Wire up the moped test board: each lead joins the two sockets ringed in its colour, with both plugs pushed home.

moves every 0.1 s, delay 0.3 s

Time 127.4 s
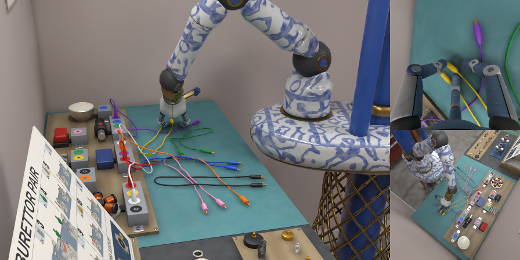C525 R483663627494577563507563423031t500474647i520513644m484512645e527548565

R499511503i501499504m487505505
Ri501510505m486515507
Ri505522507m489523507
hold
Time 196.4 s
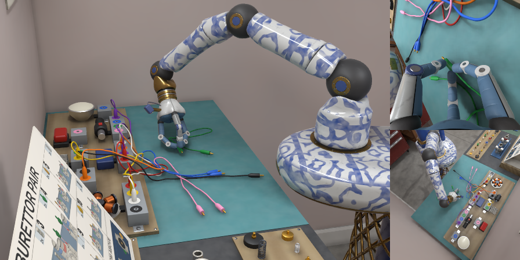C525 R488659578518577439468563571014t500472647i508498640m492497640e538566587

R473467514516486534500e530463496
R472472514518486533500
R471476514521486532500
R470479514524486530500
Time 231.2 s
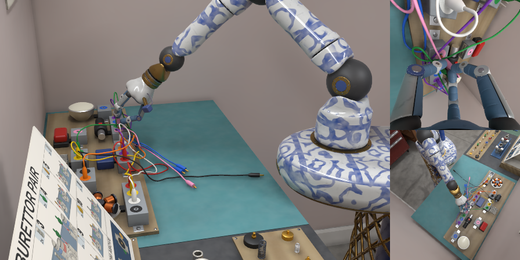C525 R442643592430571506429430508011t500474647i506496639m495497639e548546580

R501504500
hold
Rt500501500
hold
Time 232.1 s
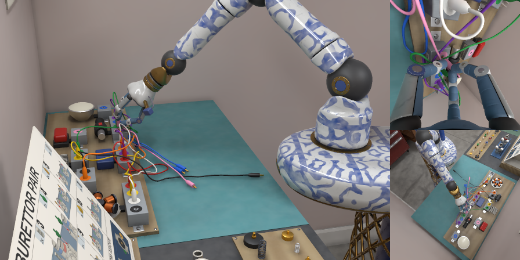C525 R442645592429571506430429507010t500474647i506496639m495498639e547547580

hold
R501503500
R501506500
R501508500
R501510500
R501511500t500498501
R502512500
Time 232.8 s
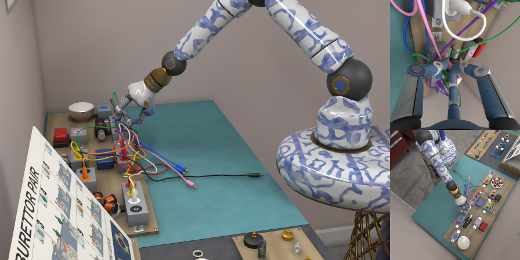C525 R443646592429570506430429507008t500476646i506498639m495499639e547548580

R502514500m519493486
R502512500
Rm519493486
hold
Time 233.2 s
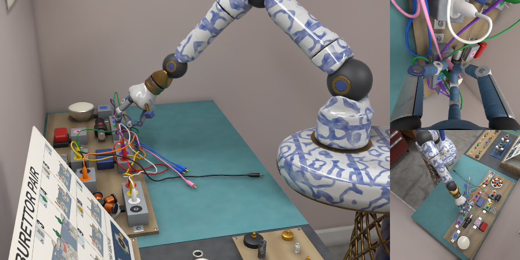C525 R443648592429570506430429507008t500476646i506500640m495501640e546549581

hold
R499507501t500504500i509508506m490506506
R499503501t500505499i503504504m496502504
R498499501t500508497i498501501m500499501
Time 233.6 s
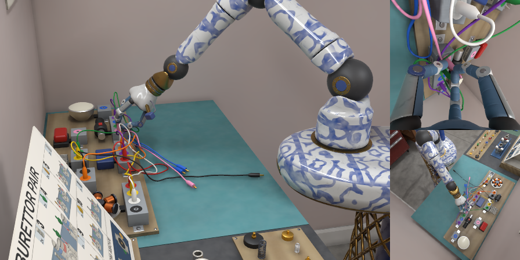C525 R443648592428570506431428507009t500476646i507501640m495503640e546549581

R499495500t500503499i498500501m501499500
R504496500t500502499i497499499m503499499
R509498500t500497502i501502502m499502502
R513498499t500496502i503504503m496503503
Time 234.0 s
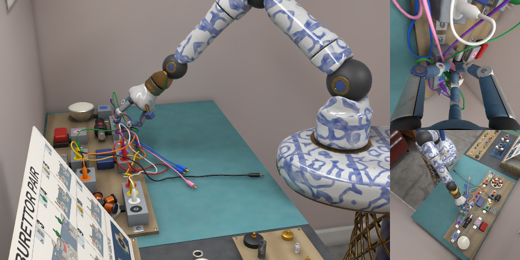C525 R443648592430571506430429507008t500483644i509504643m492504643e547548581

R514497499i503503502m497502502
R509498499t500499501i507504502m492505502
hold
hold
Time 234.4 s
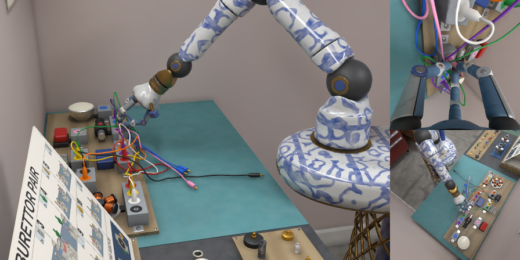C525 R448647591429571506430429507015t500480646i511507646m489506646e550546581

Rm498501500
R501498499
R504490499
R509479497499500499500
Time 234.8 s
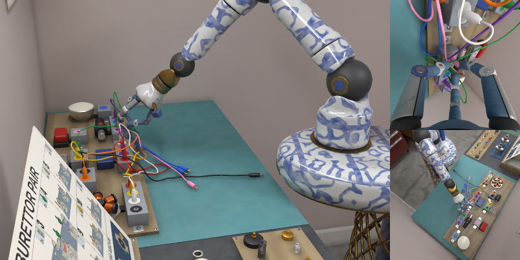C525 R449647591430571506430429507024t500480647i517509647m483510647e550545581

R518468490495500493500
R525462483490502485500
R530471474485504475500
R531484467481506468500e501492487
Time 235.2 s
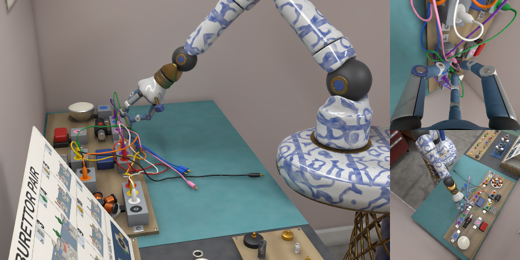C525 R453639590432573504427432510024t500480647i517509647m483510647e556539579

R528497464480507463500
R525507466482507461500
R522515467484508460500
R521522468487509460500
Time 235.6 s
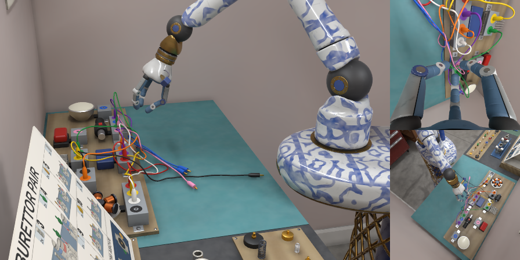C525 R467631576468594487408472529024t500480647i517509647m483510647e558534574

R520529469490508459500
R520535470492507459500
R519540473494506463500
R517541476496504469500
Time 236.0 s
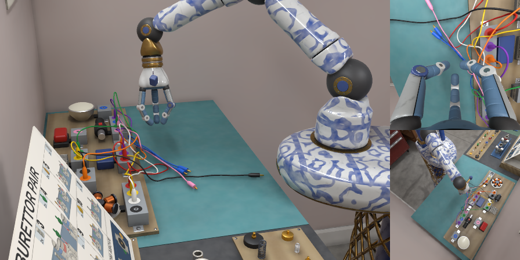C525 R477640562520593469414532540024t500480647i517509647m483510647e539551572

R513534484498502482500
R508524491
R505511497
hold
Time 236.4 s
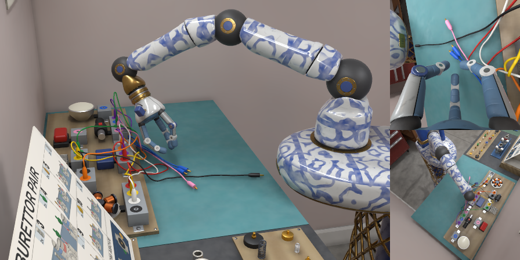C525 R485655553555575462438567542024t500480647i517509647m483510647e525575568

R500500500
hold
R501500500501500500500
R507502502503501503500
R513504504504502505500
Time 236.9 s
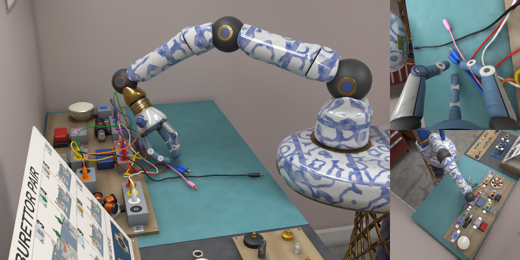C525 R486658552555574462439567542024t500480647i517509647m483510647e525576568

R513506502503502504500
R508509499
R504510498
R503509499
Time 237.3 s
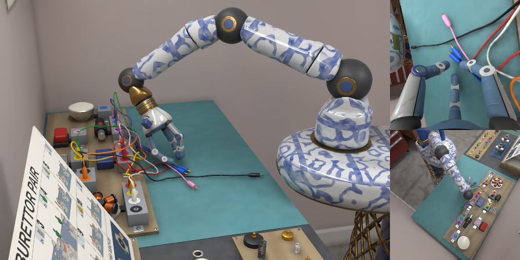C525 R490660553550578464436562546024t500480647i517509647m483510647e528569569

R503507498
R504507497i501502500
R504506496
R505506496i502505501
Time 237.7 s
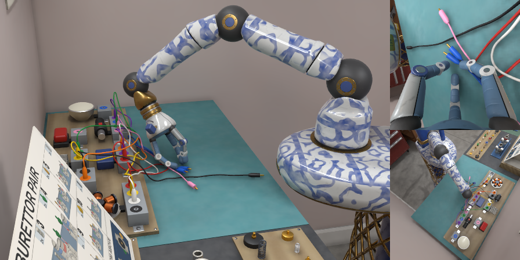C525 R492663552550579464436562546022t500480647i516507646m483509646e528569570

Ri503506503m499503502
Ri504507503m498505502
Ri505508504
Ri505509505m497506503
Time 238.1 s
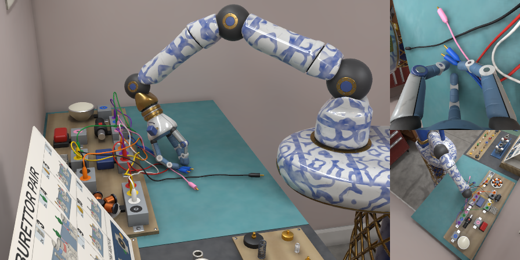C525 R492664551550579464436561546019t500480647i515506644m484507645e528568569

Ri506509505m496507503
R502502498i506510505
R503499498500499500500i507510505m496507503
R503494498502498502500i508510505m495507503
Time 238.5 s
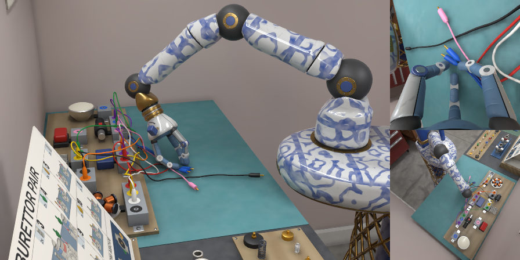C525 R492664551549579464436561546020t500480647i514507645m485507646e528568569

R505490497504498505500e509479498
R510488492507497509500i508507503m498501500
R517488488510495513500i504502501m502497499
R524493483512496517500i499497499m502496498
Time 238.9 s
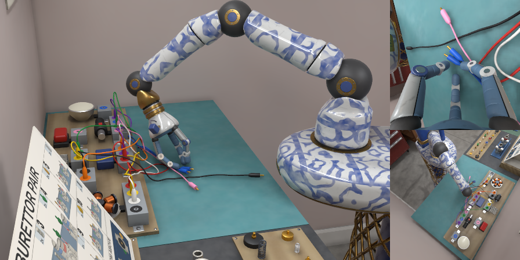C525 R493661550547582467433557547030t500480647i519515649m481514649e530563569

R526499482512499518500i496494497m502497499
R518501488508500512500i495494497m501498499
hold
R500500500i498498499
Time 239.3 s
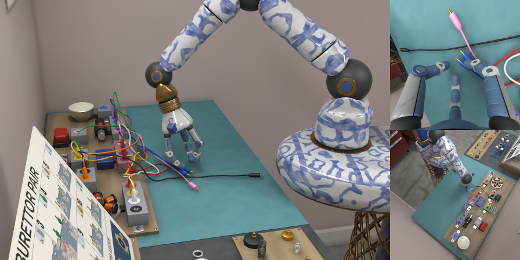C525 R502659545528595483420533551029t500480647i521514649m482511647e542543561

hold
hold
hold
R500505498500499502500
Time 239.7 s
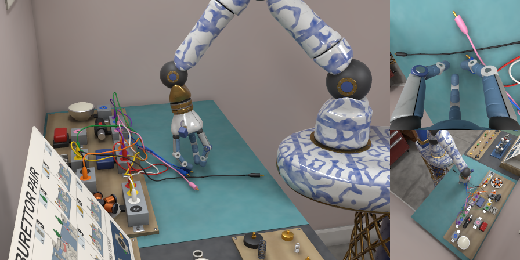C525 R503659544524596485419528552025t500480647i518511647m482510647e544540559

R501509497501498503500
R501509498
R500507500
R501505504500498500500
